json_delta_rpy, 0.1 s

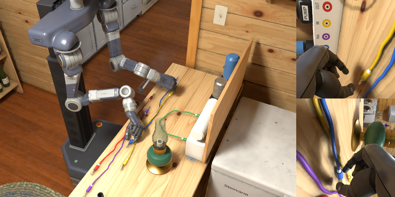R 417 -316 21, -17 -73 -67, 97 -23 0, 12, tips 15 28 124, 15 66 125, 6 44 74, -10 41 66, -22 39 60. L 507 87 55, 16 65 -74, -97 24 0, 11, tips 15 -28 124, 15 -66 125, 7 -43 74, -10 -40 66, -22 -39 60. Base. Camera 842 -1230 1235, -25 69 -68, 94 33 -1

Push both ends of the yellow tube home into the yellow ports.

{"right": {"position": {"x": -1.8, "y": 0.7, "z": 0.2}}}
